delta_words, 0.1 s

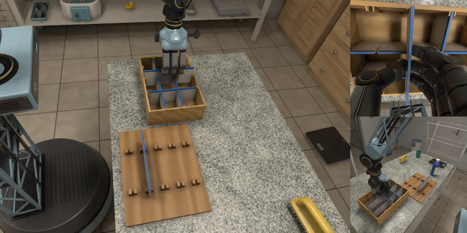R 35 637 737, 2 99 -11, 20 -11 -97, 0, tips 0 -11 175, 30 10 178, 0 10 178, -30 10 177. Camera 1610, 6 79 62, 100 -8 0

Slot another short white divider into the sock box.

R down 6 tipaway 0t500522489i500489496m500488495r500489495
